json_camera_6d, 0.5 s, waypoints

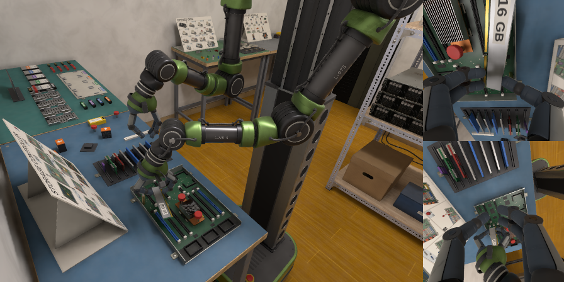R -221 -27 878, -3 81 59, 91 -23 36, 13, tips 0 -16 145, 12 15 147, -12 15 147. L -178 169 848, -2 76 65, -91 26 -33, 24, tips 0 21 129, 12 -20 130, -12 -21 130. Base. Camera 702, 7 -82 -57
{"right": {"position": [-0.221, -0.027, 0.878], "rotation": [-0.422, -0.539, 0.729, 0.906, -0.228, 0.356], "gripper": 0.013, "thumb": [0.000, -0.016, 0.145], "index": [0.012, 0.015, 0.147], "middle": [-0.012, 0.015, 0.147]}, "left": {"position": [-0.178, 0.169, 0.848], "rotation": [0.423, 0.592, -0.686, -0.906, 0.261, -0.334], "gripper": 0.024, "thumb": [0.000, 0.021, 0.129], "index": [0.012, -0.020, 0.130], "middle": [-0.012, -0.021, 0.130]}, "base": [0.000, 0.000, 0.000]}

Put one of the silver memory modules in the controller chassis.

{"right": {"position": [-0.220, -0.026, 0.877], "rotation": [-0.422, -0.539, 0.729, 0.907, -0.234, 0.351], "gripper": 0.013, "thumb": [0.000, -0.015, 0.145], "index": [0.012, 0.014, 0.147], "middle": [-0.012, 0.014, 0.147]}, "left": {"position": [-0.177, 0.152, 0.836], "rotation": [0.423, 0.593, -0.685, -0.906, 0.262, -0.333], "gripper": 0.010, "thumb": [0.000, 0.017, 0.128], "index": [0.012, -0.017, 0.129], "middle": [-0.012, -0.017, 0.129]}, "base": [0.000, -0.001, 0.000]}
